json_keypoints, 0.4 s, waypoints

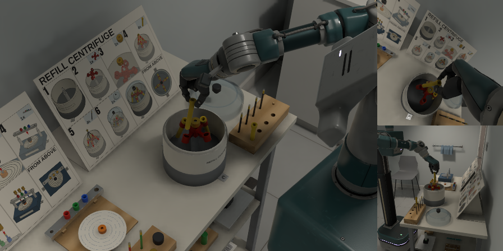R 550 -139 252, 1 7 -100, 99 13 2, 5, tips 15 32 124, 16 61 125, 7 45 66, -10 41 58, -21 41 53. Base. Camera -114 509 1169, 49 -47 -74, -68 -73 1
{"arm": {"points": [548.8, -146.9, 371.9, 537.8, -140.7, 251.9, 562.8, -137.4, 252.4], "thumb": [15.2, 32.5, 124.1], "index": [15.6, 60.9, 125.1], "middle": [6.7, 44.6, 66.0], "ring": [-9.7, 41.1, 58.5], "little": [-21.4, 40.7, 53.1]}, "base": [0.0, 0.0, 0.000]}

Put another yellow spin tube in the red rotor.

{"arm": {"points": [546.5, -144.0, 343.2, 538.3, -137.4, 223.2, 558.1, -134.8, 223.7], "thumb": [16.1, 38.5, 122.6], "index": [16.3, 55.5, 123.6], "middle": [6.7, 44.5, 65.8], "ring": [-9.7, 41.2, 58.2], "little": [-21.1, 40.8, 53.2]}}
